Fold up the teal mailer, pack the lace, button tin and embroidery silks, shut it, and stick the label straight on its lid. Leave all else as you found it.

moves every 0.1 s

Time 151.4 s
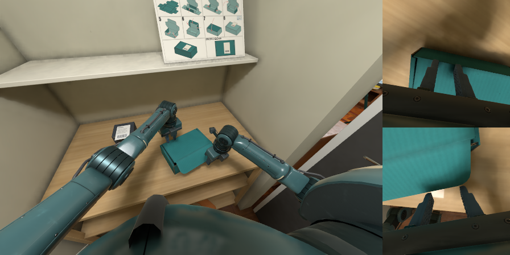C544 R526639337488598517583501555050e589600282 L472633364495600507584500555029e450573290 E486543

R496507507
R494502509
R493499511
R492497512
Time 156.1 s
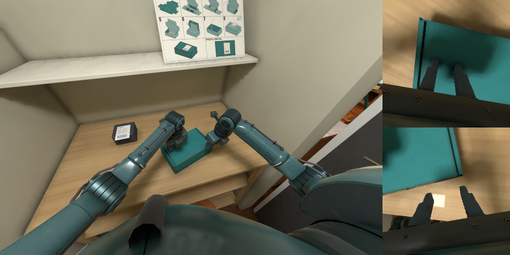C544 R525625350483595525583500556050e587596289 L479634350492599513583500556029e443589280 E486543

hold
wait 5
R500501500
hold
hold
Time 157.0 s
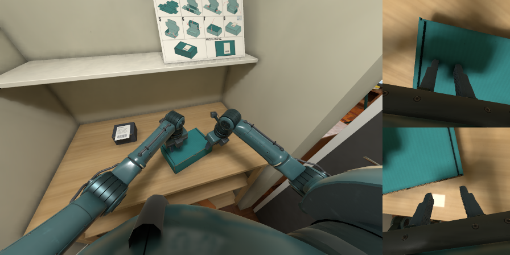C544 R525625350483595525583500556050e587596289 L479634350492599513583500556029e444589280 E486543

hold
L500498500
L500487500
L500470501
R500499500 L498460503500502500505
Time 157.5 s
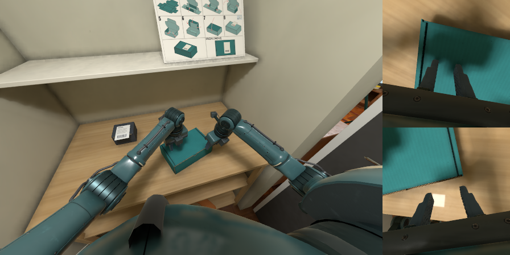C544 R525625349483595525583500556050e587596288 L479628350492599512583500556029e443587281 E486543

L488474518500513499500
L477493534501524499500
L469502542503532499500
L467501541505535499500
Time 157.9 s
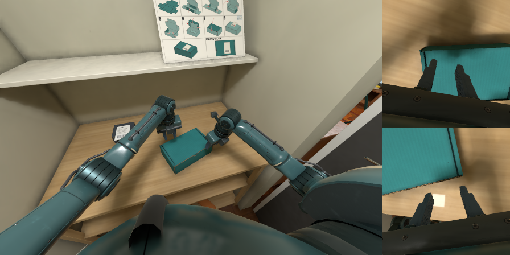C544 R525625350483595525583500556050e587596288 L471622361497599516596498528034e439579286 E486543

L465498537507535499500
L463496531509535500500
L461493524512535500500
L460491517514534501500
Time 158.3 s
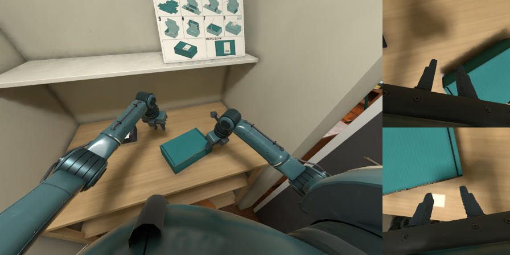C544 R525625350483595525583500556050e587596288 L456620375509596527597498477034e430574288 E486543

L459490509516533502500
L458488502518531503500e452512477
L455487494521529505500
L454488486523527507500
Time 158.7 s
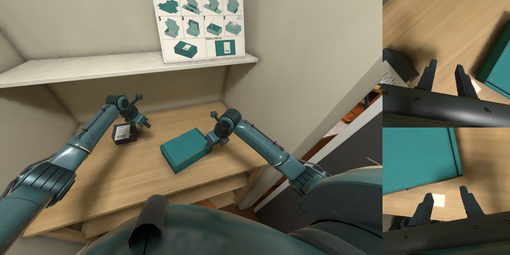C544 R525625350483595525583500556050e587596288 L437615376521587545577514438034e410579279 E486543

L453491478524525510500
L453494473525522514500
L454499469525518518500
L455504467525515521500
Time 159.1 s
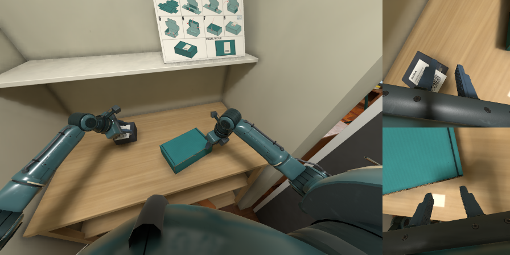C544 R525625350483595525583500556050e587596288 L417612365523571567548551429034e390585256 E486543

L457511467523511525500
L461517472522507526500
L475523489522504521500
L489527503522502514500
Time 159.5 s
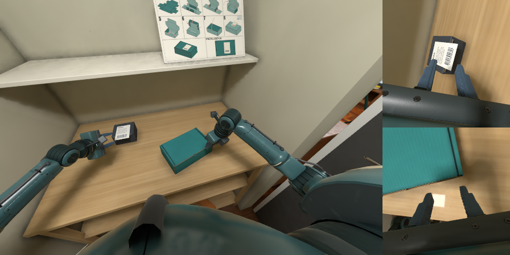C544 R525625350483595525583500556050e587596289 L401619355510550586517584449034e382588234 E486543

L498519506514501506500
L500507503
L499499501501499500500
hold
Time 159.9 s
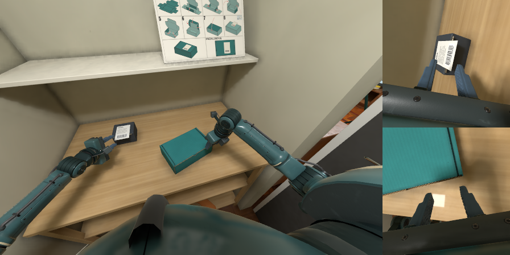C544 R525625350483595525583500556050e587596288 L400623356508540591512591460034e386593232 E486543

L501500500500500500500
L501501501502500500497
L500508504511501503500
L500516507521501506497
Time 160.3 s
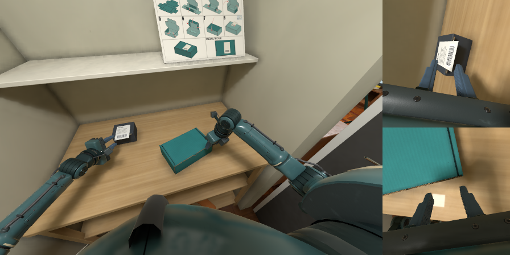C544 R525625350483595525583500556050e587596288 L401625357508534594510593466031e388595232 E486543

L500520509525502507497
L501519511523502506497
L502513517517501505497
L504509523510500503500
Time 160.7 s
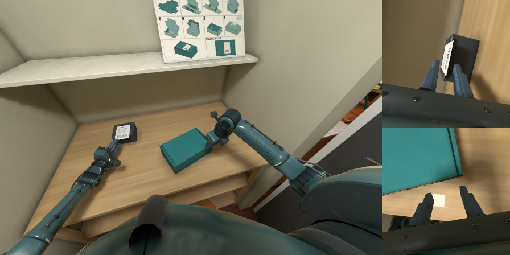C544 R525625350483595525583500556050e587596288 L401632362508503600501600496025e400603237 E486543

L503504524
L501501519501500500497
L500500510
L500500503499499500497
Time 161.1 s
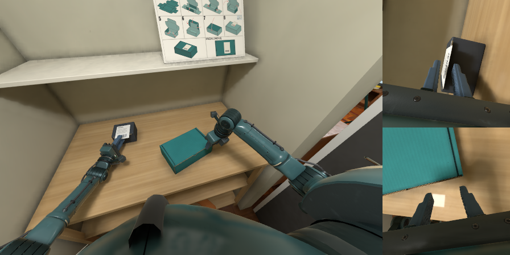C544 R525625350483595525583500556050e587596288 L402633370508499600500600501022e404602247 E486543

hold
L499500500500500500497
hold
L499500500500500500497
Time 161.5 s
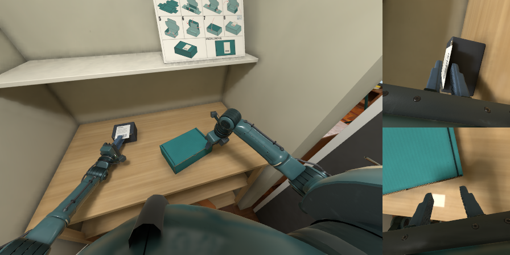C544 R525625350483595525583500556050e587596288 L401633370508500600500600500016e404602247 E486543

hold
L500500500500500500497
hold
L500500500500500500497
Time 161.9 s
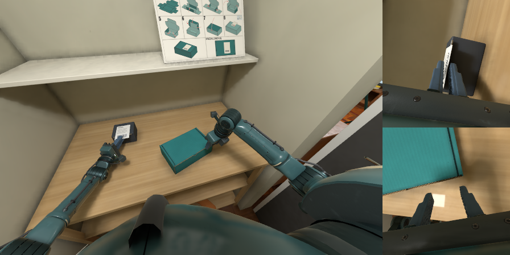C544 R525625350483595525583500556050e587596288 L401633370508500600500600500010e404602247 E486543

hold
L500500500500500500497
L500500500
L500499500
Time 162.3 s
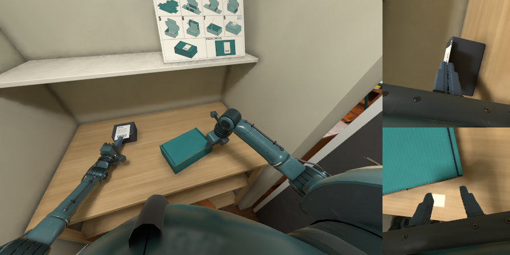C544 R525625350483595525583500556050e587596288 L401633370508500600500600500000e404602247 E486543

L500495499
L500488498499500500500
L500480495497500499500
L499472493495500499500
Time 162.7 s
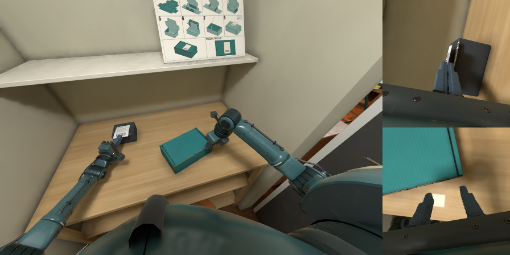C544 R525625350483595525583500556050e587596288 L401628369508501600501600498000e402602244 E486543

L499469490493500498500
L499469489494500498500
L500481492496500499500
L500493497
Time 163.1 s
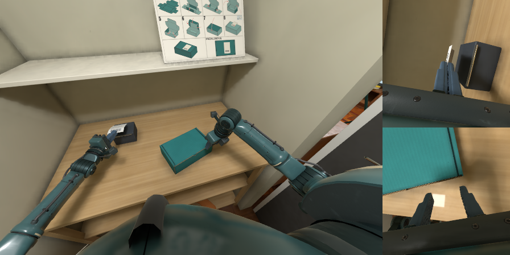C544 R525625350483595525583500556050e587596288 L401617365508510599503599490000e394600236 E486543

hold
hold
L522500499500498500500
L544500497500496500500
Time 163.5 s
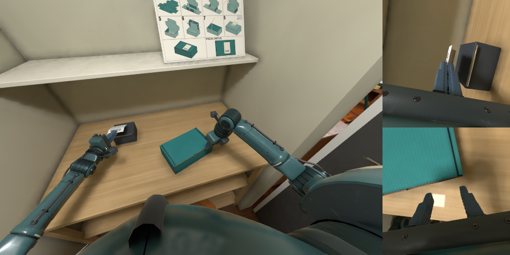C544 R525625350483595525583500556050e587596288 L404617365507510599503599490000e398602236 E486543

L558501494500494500500
L561500494500493500500e584535493
L562501494500493499500e591525494
L558500494500494499500e583513495
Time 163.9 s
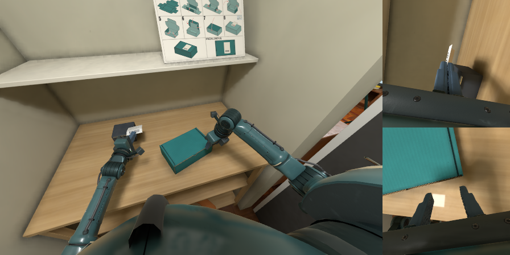C544 R525625350483595525583500556050e587596288 L429617363498510599504599490000e430616233 E486543

L537500496500496500500e545504497
Le506500500
L501500501e485500501
Le481499501
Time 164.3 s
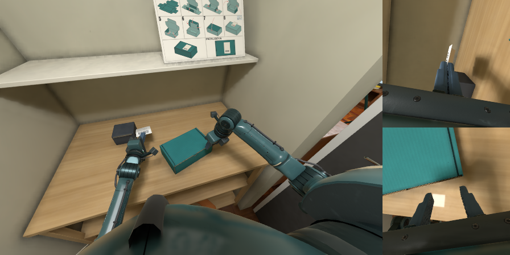C544 R525625350483595525583500556050e587596288 L439617362494511599505599490000e440617232 E486543

Le480498501
Le479498502
Le477497502
Le476496503
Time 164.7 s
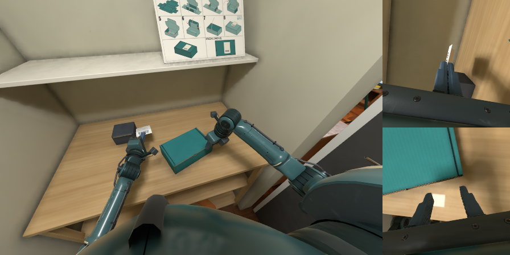C544 R525625350483595525583500556050e587596288 L439617362494511599505599490000e431616233 E486543

L500499500e475494504
Le473493505
Le471491507
Le470489509
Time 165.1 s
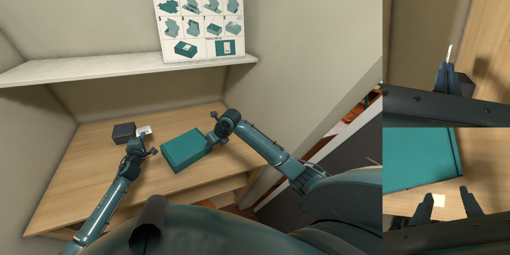C544 R525625350483595525583500556050e587596288 L439617362495511599505599490000e420613235 E486543

Le470486511
Le471484512
Le472482514
L500500500e473481515
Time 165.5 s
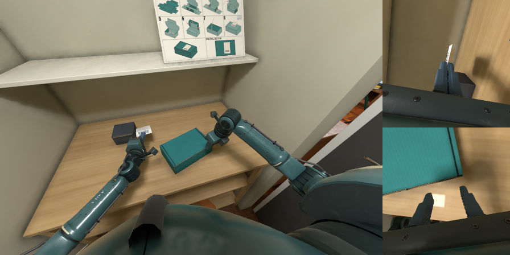C544 R525625350483595525583500556050e587596288 L439617362495511599505599489000e408607240 E486543

Le474479517
R498499504500497500497 L507500499e484483517
R491494516500488497500 L530500497500497500500e509499517
R484491528499480494497 L554500495500495499500e535514517
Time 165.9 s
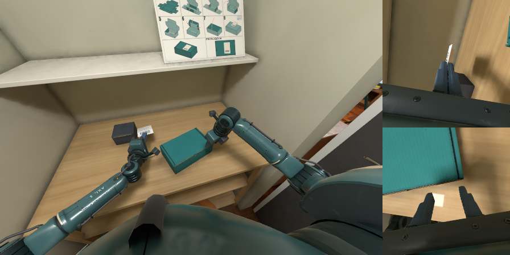C544 R523624352483596524579499562047e585595291 L444617361493511599505599490000e403601247 E486543

R480488536499475492500 L565500495499494499500e549519516
R478487538499473492497 L564501494499493500500e555516514
R478487539499472492500 L563500493500493500500e558512514
R480488537499473492497 L563500493500493499500e559507513
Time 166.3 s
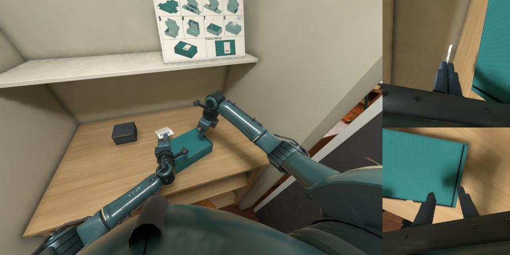C544 R514619368487598516549493587041e571585307 L471617358483512598507599489000e425608253 E486543

R483489532499477493500 L563501494499494500500
R487491525499483494497 L559500494499495500500
R493495513500491497500 L551500494500495500500e549492512
R498499504501497499497 L539500496500496499500e535489514
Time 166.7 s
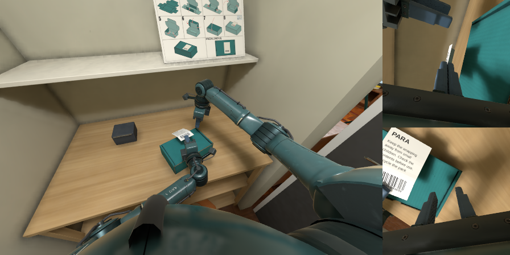C544 R509615379492599511525491596035e559575315 L495618356475512596508599489000e449607258 E486543

R500501500 L521499498e518492509
R500501500500500500497 L506500500
hold
R499500500500500500497
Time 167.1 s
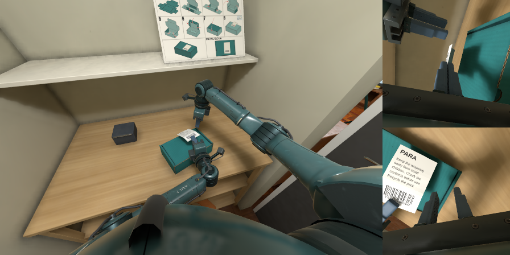C544 R509616379492599511525491596029e560575315 L501618355473513596509599489000e453605260 E486543

hold
R500500500500500500497
R500499499
R500499499500500500497
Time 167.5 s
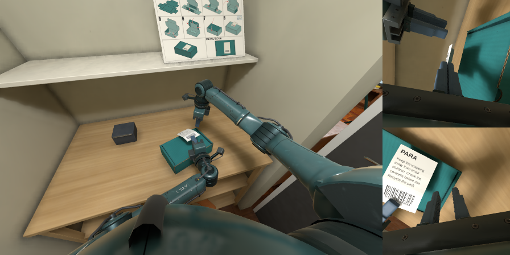C544 R509615379492599511525491597023e559575315 L501618355474513596509599489000e453605260 E486543

hold
R500500500500500500497
hold
R500500500500500500497
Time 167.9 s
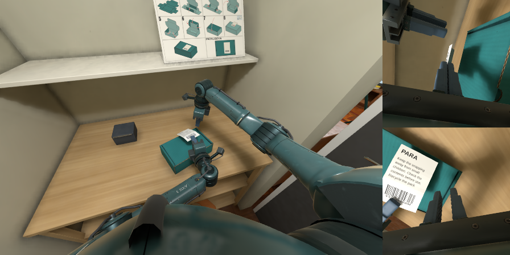C544 R509615379492599511525491596017e560575315 L501618355474513596509599489000e453605260 E486543

hold
R500500500500500500497
hold
R500500500500500500497
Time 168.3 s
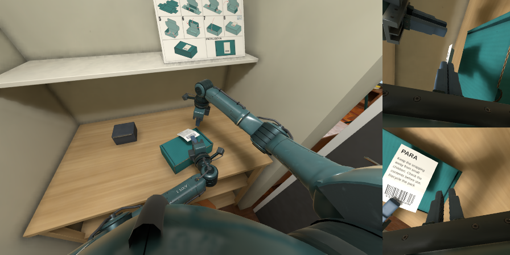C544 R509615379492599511525491596011e560575315 L501618355474513596509599489000e453605260 E486543

hold
R500500500500500500497
L501506499498500500500
L502516498496500498500e501500500
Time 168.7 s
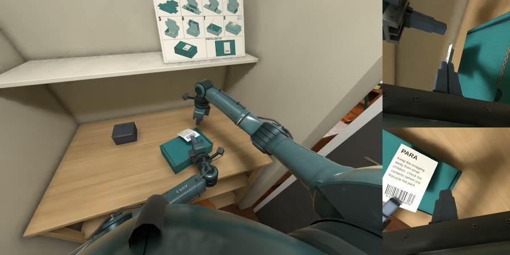C544 R509615379492599511525491596000e560575315 L501618355474514595509599488000e453605260 E486543

R493502497 L503522496494501496500e499499503
R482505494 L504521495494501496500e499499502
R471509490 L505518493495500497500e502501499
R465511488500501500500 L505515492496500498500e503501499
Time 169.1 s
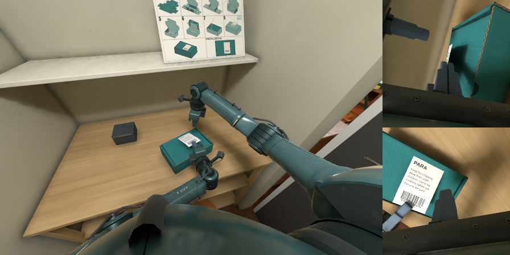C544 R502617376492599511525491597000e555576315 L502627353475522594514597480000e453605260 E486543

R468516488 L505511493e501499501
R475522489 L503508496e500497503
R484525492 L502504498e500498503
R491524495
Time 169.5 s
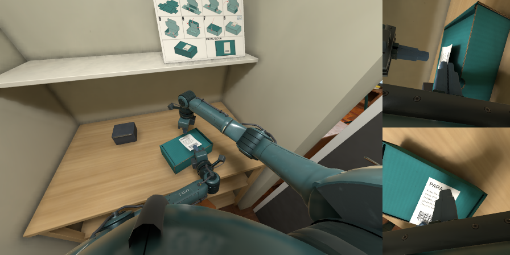C544 R491626372492599511525491596000e548580313 L504631351475524594514597479000e454605261 E486543

R496521497 L500500500
R498519499
R500514500
hold
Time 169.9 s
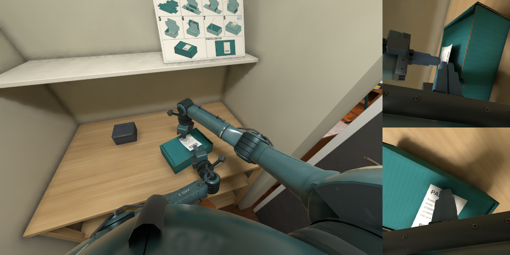C544 R490633371492599511525491596000e546582311 L504631351475524594514597479000e454605261 E486543

hold
R500503500
R500504500
R500505500
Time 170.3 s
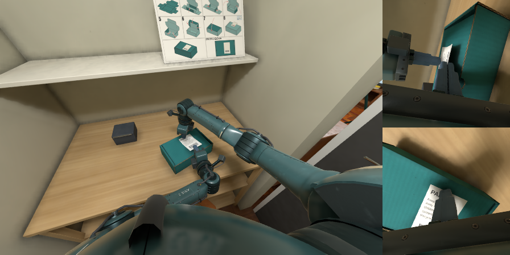C544 R490634371492599512525491596000e546582311 L504631351476524594514597479000e453605262 E486543

R500506500
hold
hold
L500501500500500500509
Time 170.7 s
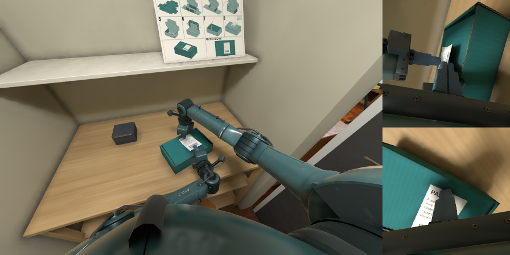C544 R490634372492599512525491596000e546582312 L504631351476524594514597479000e453605262 E486543

hold
hold
hold
L502499495
